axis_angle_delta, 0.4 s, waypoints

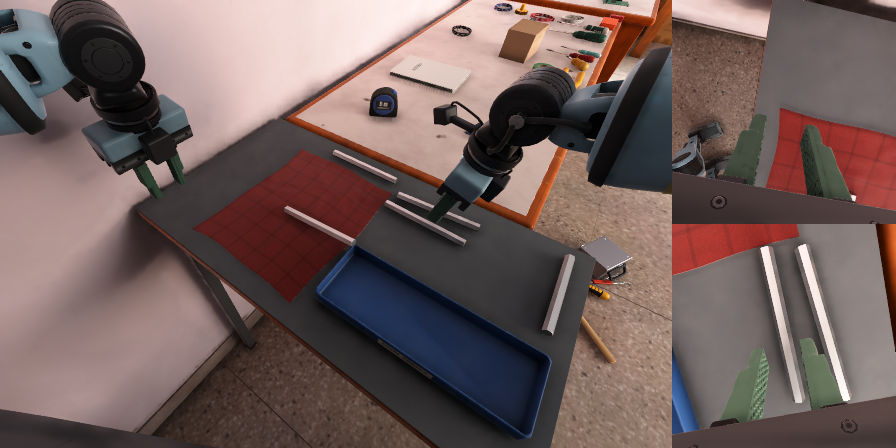R 590 -113 58, 12 23 -97, 87 -49 -1, 29. L 532 326 110, 6 12 -99, 87 -50 -1, 31. Base. Head 8 50. Camera 212 11 441, 64 9 -77, 14 -99 0

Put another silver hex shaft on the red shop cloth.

right position: 0.1 0.5 -4.4
